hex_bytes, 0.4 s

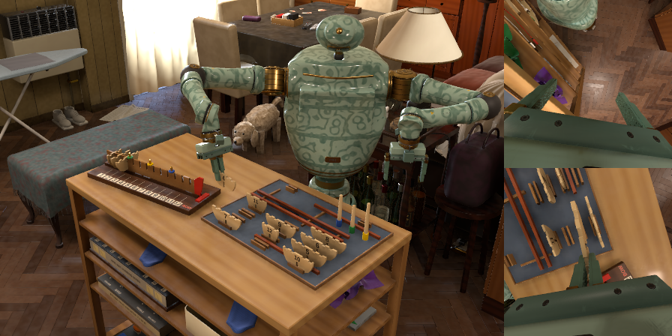R -111 869 1594, 17 95 -24, -81 0 -59, 5. L 515 921 1678, 0 100 0, 99 0 -11, 110. Base. Camera 1016, 0 47 88, 100 1 0

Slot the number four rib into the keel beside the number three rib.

3EC93E60F6FF811B46FF6800800800800800800000800800800
